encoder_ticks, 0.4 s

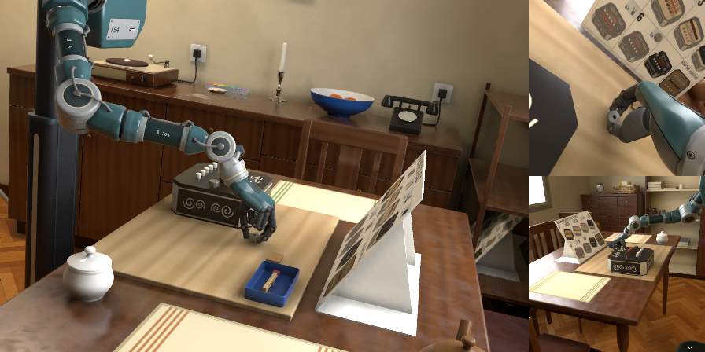R joints 34 28 -46 72 28 -49 24, 634 -156 793, 0 -2 -100, 99 16 0, 18, tips 15 30 124, 24 64 126, 7 62 125, -9 41 59, -21 40 54. Torso joints 787. Base. Camera 1114 -1374 1321, -35 89 -28, 91 40 13
2437,2372,1528,2871,2362,1489,2325,18,15,30,124,24,64,126,7,62,125,-9,41,59,-21,40,54,787,0,0,2048

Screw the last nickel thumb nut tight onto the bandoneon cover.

2487,2438,1528,3013,2455,1380,2284,2,17,44,121,23,55,123,6,57,123,-10,42,56,-21,41,52,788,0,0,2048
